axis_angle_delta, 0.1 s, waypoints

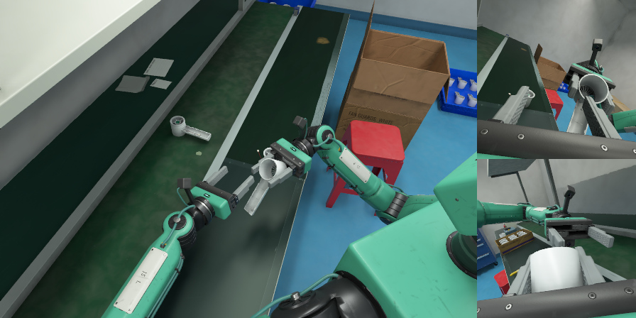R 457 117 228, -24 97 -5, 97 23 -8, 54. L 493 179 218, 45 -89 -1, -86 -43 28, 80. Camera 18 416 878, 59 -30 -75, -43 -90 2

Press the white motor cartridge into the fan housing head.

right position: 0.5 -5.8 1.0; rotation: 0.36 -0.17 -0.92 5.5; gripper: 4.4
left position: 5.0 -3.5 -1.0; rotation: 0.65 0.75 -0.14 7.0
